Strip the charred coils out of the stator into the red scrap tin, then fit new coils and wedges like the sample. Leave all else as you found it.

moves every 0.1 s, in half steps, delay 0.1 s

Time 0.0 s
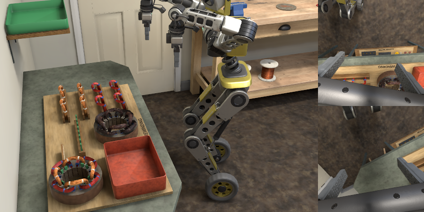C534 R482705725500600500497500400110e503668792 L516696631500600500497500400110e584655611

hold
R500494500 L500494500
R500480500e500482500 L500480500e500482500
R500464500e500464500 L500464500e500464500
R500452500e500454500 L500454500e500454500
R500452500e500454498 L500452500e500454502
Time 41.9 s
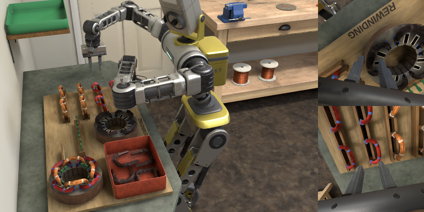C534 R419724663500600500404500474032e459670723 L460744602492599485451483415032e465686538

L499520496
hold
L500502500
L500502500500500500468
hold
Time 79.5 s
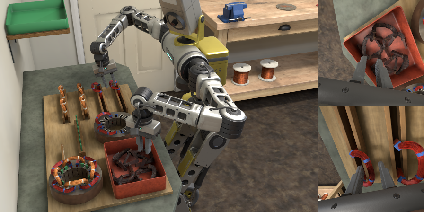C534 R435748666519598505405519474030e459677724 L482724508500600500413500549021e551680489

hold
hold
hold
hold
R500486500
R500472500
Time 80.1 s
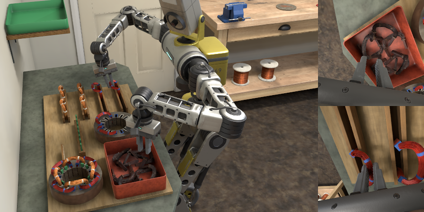C534 R436746666519598505405520474011e459677725 L482724508500600500413500549021e551680489

R500464500
R500464498
R500464500
R500462498500502500500
R505452489500512500500
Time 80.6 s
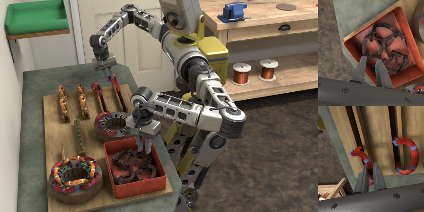C534 R436736665519598505405519476011e460675725 L482724508500600500413500549021e551680489

R510446474500526500500
R519462453500546500500
R526484438500564500500e482482480
R528498430500572500500
R526500428500574500500
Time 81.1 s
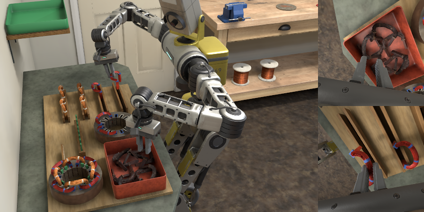C534 R441730651518598495405519525011e457670722 L482724508500600500413500549021e551680489

R527500426500574500500
R527498426500576502500
R528500428500576502500e475480464
R526500430500574500500e473476457
R526500430500574500500e470476448
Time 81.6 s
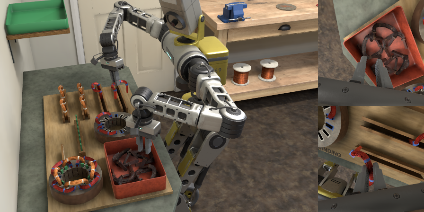C534 R448730633511598486437518576011e450666712 L482724508500600500413500549021e551680489

R526500430500576500500
R526498430500576500500
R526498430500576500500
R525500432500576500500
R525500434498576500500e483468412
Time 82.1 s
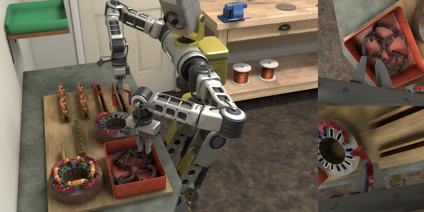C534 R455730615500599483500517599011e442659693 L482724508500600500413500549021e551680489

R523498435498572500500e489468411
R521500441500564500500e492476414
R515510458500548500500e494490433
R510520475500530500500e495500458
R504516491e498502479
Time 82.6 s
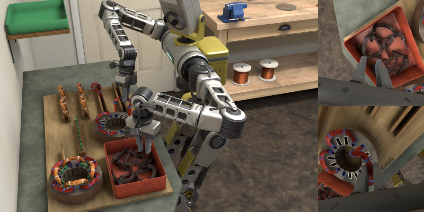C534 R460733601491599486548517586011e440655673 L482724508500600500413500550021e551680488

R503506497498504500500
R500500500
hold
hold
hold
R500506500
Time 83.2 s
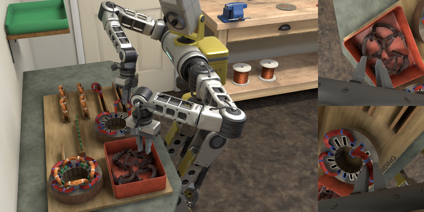C534 R460733601491598485549518585011e439655673 L482724508500600500413500549021e551680489

R498516500
R500522500
R500524500
R500534500
R500544500
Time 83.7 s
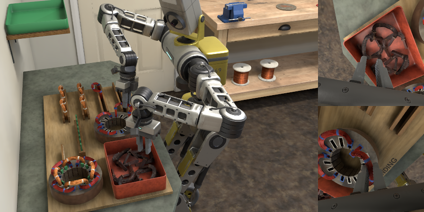C534 R459739601491598485549518585011e438658671 L482724508500600500413500549021e551680489

R502542500
R500532500
R500516500
hold
hold
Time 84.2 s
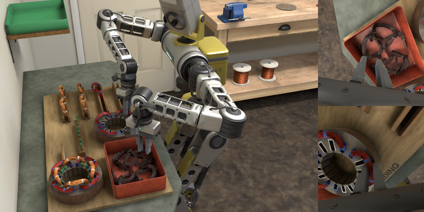C534 R460746601491598485549518585011e437663669 L482724508500600500413500549021e551680489

R500500500500500500515
hold
hold
hold
R500496502
R500478502
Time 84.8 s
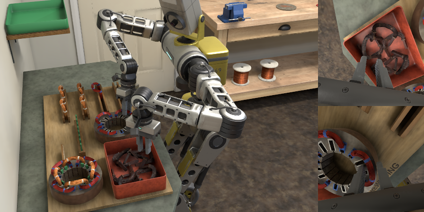C534 R460746601491598485549518585026e437662669 L482724508500600500413500549021e551680489

R495458505500502500506
R473458531505512497500e511470541
R450470561510524494500
R432486583512532490500
R427496590513534488500
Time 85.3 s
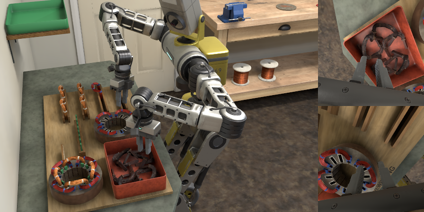C534 R450738613493599491562511578032e440658683 L482724508500600500413500549021e551680489

R426500592513534488500
R426500592513534488500
R426500592513536488500e523508564
R426500592511536488500e523508554
R426500592509534486500e521510546
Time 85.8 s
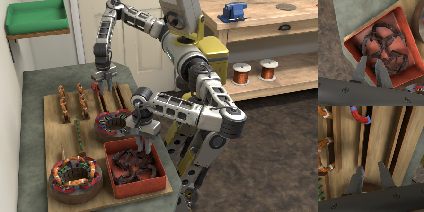C534 R428738640506600503586494551032e445661703 L482724508500600500413500549021e551680489

R427500590509534486500
R430500585507534487500
R438502574507530487500
R457512554504522491500
R475520531503512495500
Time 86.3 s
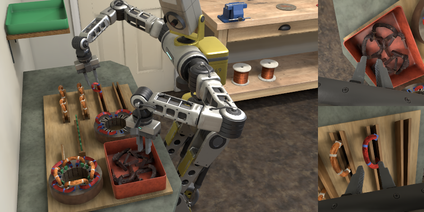C534 R413739659518598505594481527032e448665709 L482724508500600500413500549021e551680489

R489516514
hold
hold
hold
hold
R502514500
